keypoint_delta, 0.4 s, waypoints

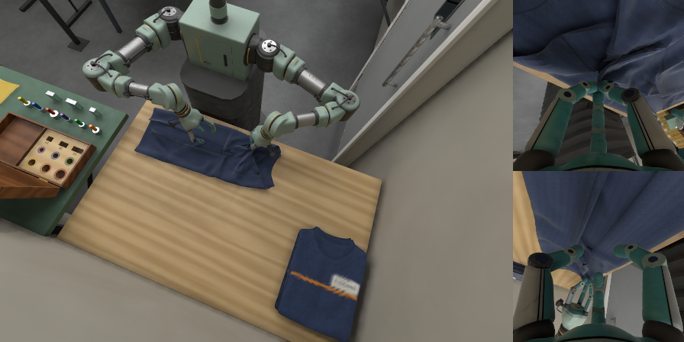R -188 927 488, 39 91 -15, 36 0 93, 52, tips 0 -34 147, 30 17 147, -30 17 147. L 28 960 462, -32 94 12, -50 -6 -86, 2, tips 0 8 148, 7 -5 148, -8 -5 148. Base. Camera 1822, 4 94 33, 100 -4 0

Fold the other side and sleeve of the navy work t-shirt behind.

R542512482501500503498500494t500501500i500500500m501500500 L500500500497499496502500504t500484491i481512487m518511488
